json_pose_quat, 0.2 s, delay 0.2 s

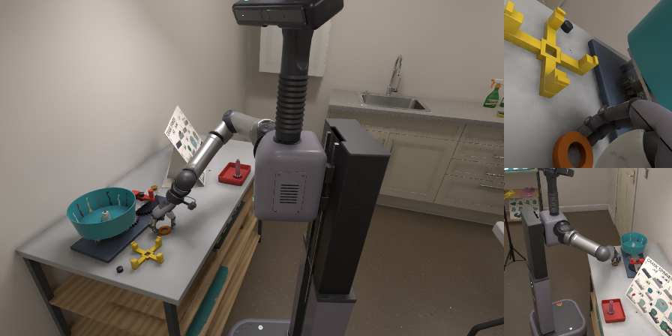R 443 -148 13, 0 0 -100, 90 43 0, 39, tips 12 11 105, 20 63 105, 5 63 106, -8 34 55. Base. Camera 136 623 688, 0 -88 -47, -100 -1 3
{"arm": {"position": [0.443, -0.148, 0.013], "rotation": [0.000, 0.534, 0.846, -0.001], "gripper": 0.039, "thumb": [0.012, 0.011, 0.105], "index": [0.020, 0.063, 0.105], "middle": [0.005, 0.063, 0.106], "ring": [-0.008, 0.034, 0.055]}, "base": [0.000, 0.000, 0.000]}

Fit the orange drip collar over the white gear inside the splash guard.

{"arm": {"gripper": 0.022, "thumb": [0.013, 0.024, 0.103], "index": [0.019, 0.059, 0.105], "middle": [0.005, 0.058, 0.104], "ring": [-0.008, 0.034, 0.052]}}
